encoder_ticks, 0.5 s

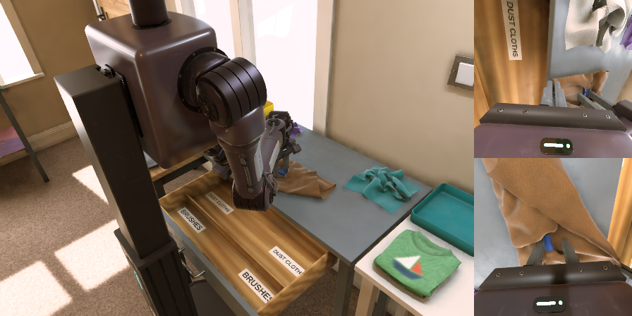R joints 8 -5 -37 81 1 -89 -54, 421 32 826, 2 0 -100, -100 1 -2, 36. L joints 26 46 -100 120 25 -73 -17, 289 93 841, 44 0 -90, 90 0 44, 3. Torso joints 847. Base. Camera -241 -683 1613, 45 67 -59, 78 -61 -10
2136,1988,1632,2968,2058,1033,1439,36,2349,2568,906,3408,2331,1219,1858,3,847,0,0,2048

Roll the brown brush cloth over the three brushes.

2156,1971,1648,2930,2053,1031,1431,36,2349,2568,907,3409,2331,1219,1858,4,847,0,0,2048
